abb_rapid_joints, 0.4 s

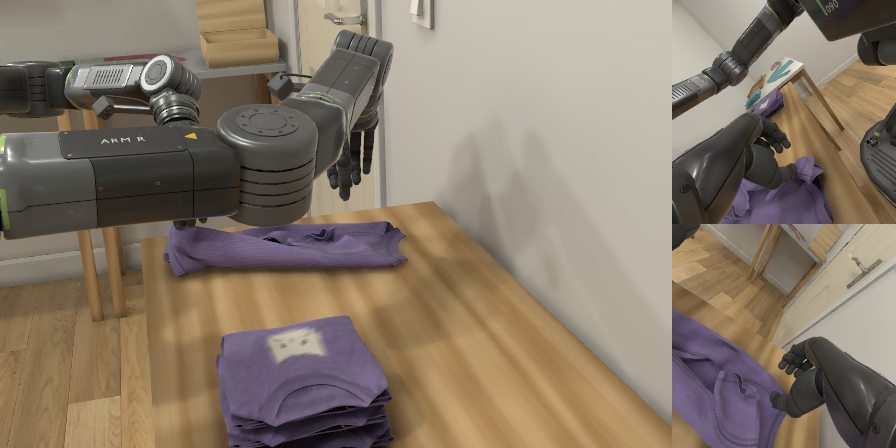R joints 95 8 -77 60 96 -65 -28, 603 75 90, 0 0 -100, 25 97 -1, 36, tips 15 21 124, 21 72 125, 4 72 125, -12 73 122, -28 74 109. L joints 76 59 -69 119 121 -57 -53, 371 98 77, -5 -31 -95, 16 94 -31, 24, tips 15 -27 124, 21 -66 125, 4 -67 125, -13 -66 121, -28 -69 110. Torso joints 180. Base. Camera 147 -993 489, 36 86 -37, 91 -40 -5
T_ROB_R: MoveAbsJ [94.5,8.1,-76.6,60.0,95.5,-65.2,-27.6], vmax, fine, tool0;
T_ROB_R: g_MoveTo 35.9;
T_ROB_R: Set_thumb [15.0,21.1,124.0];
T_ROB_R: Set_index [21.2,72.3,125.3];
T_ROB_R: Set_middle [3.9,71.9,125.4];
T_ROB_R: Set_ring [-12.3,72.5,121.8];
T_ROB_R: Set_little [-27.7,74.0,109.1];
T_ROB_L: MoveAbsJ [75.7,58.9,-68.7,118.9,120.6,-57.3,-53.1], vmax, fine, tool0;
T_ROB_L: g_MoveTo 24.3;
T_ROB_L: Set_thumb [15.1,-27.3,124.4];
T_ROB_L: Set_index [21.0,-66.4,125.4];
T_ROB_L: Set_middle [3.9,-66.8,125.4];
T_ROB_L: Set_ring [-12.9,-66.5,121.4];
T_ROB_L: Set_little [-27.7,-68.8,109.6];
Set_torso [180.3];
Set_base [0.0,0.0,0.0];

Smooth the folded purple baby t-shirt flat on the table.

T_ROB_R: g_MoveTo 36.0;
T_ROB_R: Set_thumb [15.0,20.5,124.1];
T_ROB_R: Set_index [20.8,72.9,125.2];
T_ROB_R: Set_middle [4.0,72.4,125.5];
T_ROB_R: Set_ring [-13.0,72.1,121.8];
T_ROB_R: Set_little [-27.8,74.2,109.3];
T_ROB_L: MoveAbsJ [78.4,58.4,-69.1,119.5,118.7,-59.6,-49.1], vmax, fine, tool0;
T_ROB_L: g_MoveTo 24.4;
T_ROB_L: Set_thumb [15.2,-26.8,124.3];
T_ROB_L: Set_index [21.0,-66.3,125.4];
T_ROB_L: Set_middle [3.9,-67.1,124.9];
T_ROB_L: Set_ring [-12.9,-66.1,121.6];
T_ROB_L: Set_little [-28.3,-68.7,110.2];
Set_base [-0.1,-0.1,0.0];
